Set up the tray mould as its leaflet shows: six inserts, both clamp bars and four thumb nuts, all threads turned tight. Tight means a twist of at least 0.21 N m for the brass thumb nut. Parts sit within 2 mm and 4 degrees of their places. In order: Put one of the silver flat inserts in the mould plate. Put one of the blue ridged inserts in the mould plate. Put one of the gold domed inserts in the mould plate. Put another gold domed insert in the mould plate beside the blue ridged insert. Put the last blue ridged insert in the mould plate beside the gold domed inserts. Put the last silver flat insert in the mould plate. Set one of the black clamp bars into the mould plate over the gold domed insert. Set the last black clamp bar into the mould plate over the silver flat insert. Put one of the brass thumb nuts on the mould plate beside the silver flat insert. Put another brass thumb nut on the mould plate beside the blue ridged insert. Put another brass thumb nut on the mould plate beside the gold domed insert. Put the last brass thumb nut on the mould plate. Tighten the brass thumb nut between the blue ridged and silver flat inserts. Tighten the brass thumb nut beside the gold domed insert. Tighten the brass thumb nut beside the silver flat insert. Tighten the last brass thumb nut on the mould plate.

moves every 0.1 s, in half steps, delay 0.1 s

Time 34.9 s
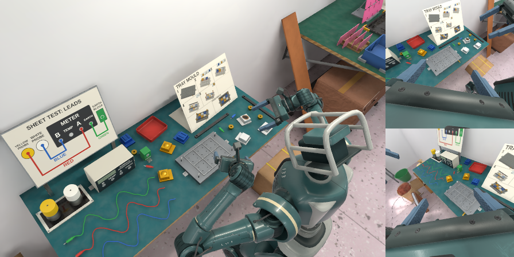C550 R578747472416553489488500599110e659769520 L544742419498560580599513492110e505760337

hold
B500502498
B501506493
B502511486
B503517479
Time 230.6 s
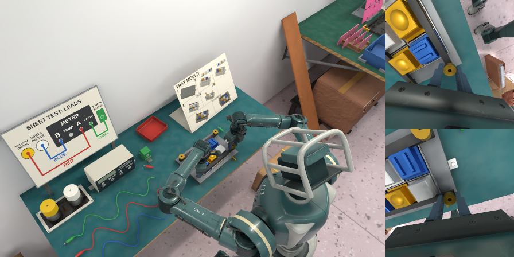C550 R565824492500600500586500551029e639781495 L519825450500600500492500400030e487762382

R501500496500614498500 L500500500500614498500
R501500496500614498500 L500500500500614500500
R501500496500614500500 L500500500500614500500
R501500496500614500500 L500502500500616500500
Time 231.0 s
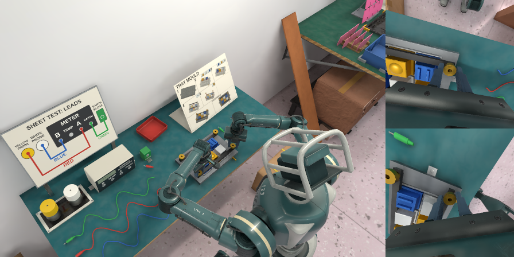C550 R565824492500600500595500470029e639783495 L519825450500600500421500439030e487762382

R499500496500614500500 L500502500502614500500
R499500496500596500500 L500502500502596500500
R499500496500554500500 L500500500500554500500
L500500500500518500500
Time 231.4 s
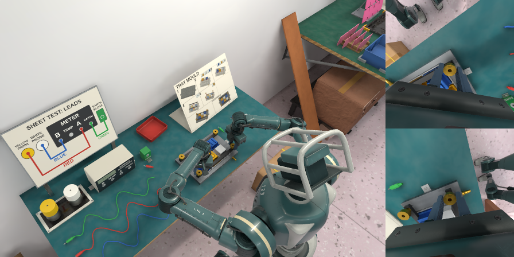C550 R565824492500600500551500414029e638786494 L519825450500600500400500508030e486762382

hold
hold
R499500496500498500510 L500500500500500500510
R499500496500498500508 L500500500500500500508
hold
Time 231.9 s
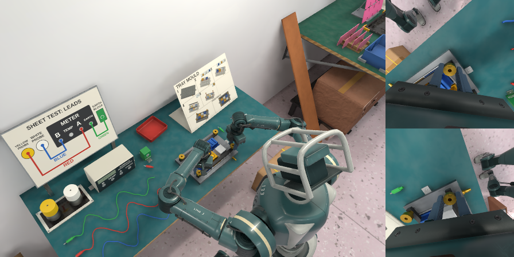C550 R565824492500600500548500412032e638786493 L519825450500600500401500511033e487762382

hold
R500500500500484500500 L500500500500484500500e500496500
R500500500500444500500 L500500500500444500500
R500500502498408500500 L500500500500408500500
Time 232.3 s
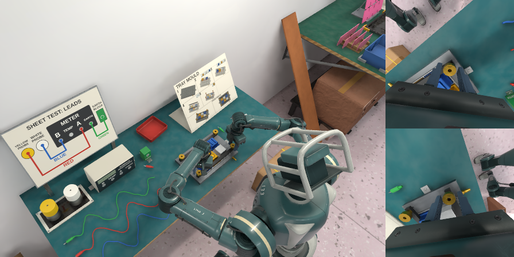C550 R565824491500600500552500415037e638786493 L519825450500600500400500507038e487762382

R500500502498394500500 L500500500500394500500
R500500500500394500500 L500500500500394500500
R500500498500394500500 L500500500500394500500
R500500500498392500500 L500500500500392500500e500498500
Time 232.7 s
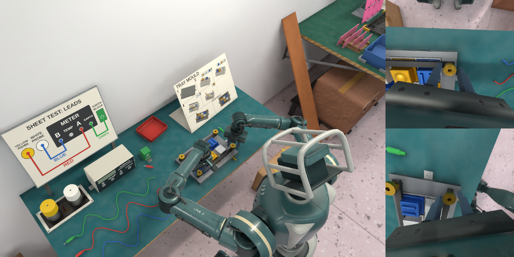C550 R565825491500600500595500470037e639783494 L519825450500600500420500440038e487762382

R500498502498392500500 L500500500500392500500
R500500500500394500500 L500500500500394500500
R500500500500394500500 L500502500500394500500
R500500500498392500500 L500500500500392500500
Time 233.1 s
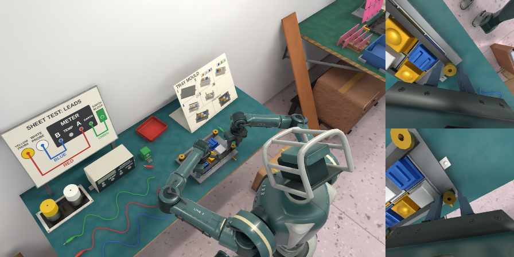C550 R565824491500600500589500546037e639780495 L519825450500600500486500401038e487762382

R500500500498392500500 L500500500500392500500
R500500502500394500500 L500500500500394500500
R500500500500394500500 L500500500498394500500
R500500500498394500500 L500500500498392500500
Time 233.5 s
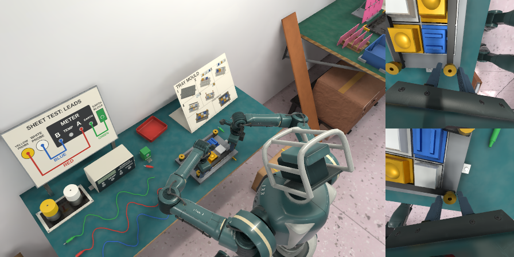C550 R565824492500600500530500595037e639778496 L519825450501600500560500420038e487764381

R500500500498392500500 L500500500500392502500e500496502
R500500500498392500500 L500500500500394502500
R500500500498392500500 L500500500500394500500
R500500500498394500500 L500500500500392500500
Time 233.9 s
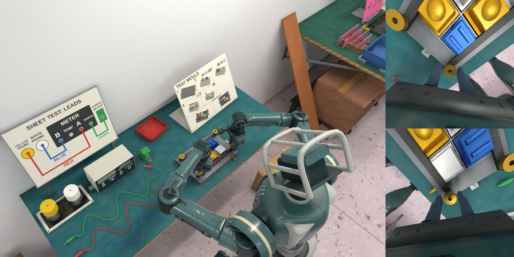C550 R565824491500600500454500589037e639777496 L519825450500600500599500486038e487764382

R500500500500394500500 L500500500500392500500
R500500500500392500500 L500500500500394500500
R502500500498392500500 L500500500500394500500
R500500500498394500500 L500500500500392500500
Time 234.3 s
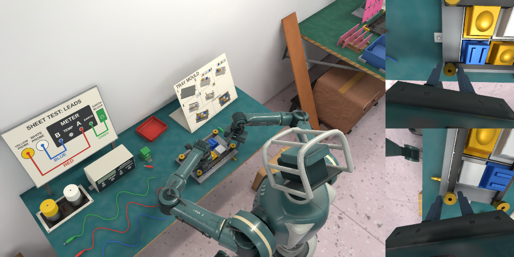C550 R565824491500600500405500530037e640775497 L519825450501600500580499560038e487765381

R500500502500394500500 L500500500498392500500
R500500500500394500500 L500500500498394500500
R500500500498392500500 L500500500500394502500
R500500500498408500500 L502500500500408502500
